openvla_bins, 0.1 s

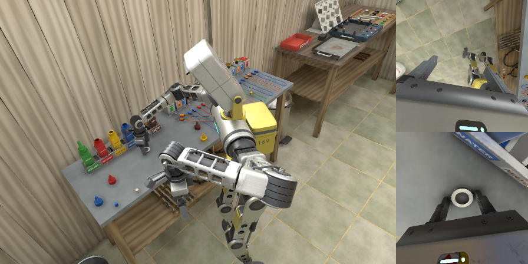R -311 102 1583, 10 75 66, 8 -66 75, 61. L -52 221 879, 9 75 65, -17 -63 75, 110. Base. Camera 1095, -9 -75 -65

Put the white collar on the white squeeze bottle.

128 128 128 128 128 128 85 128 128 128 128 128 128 255 128 128 128
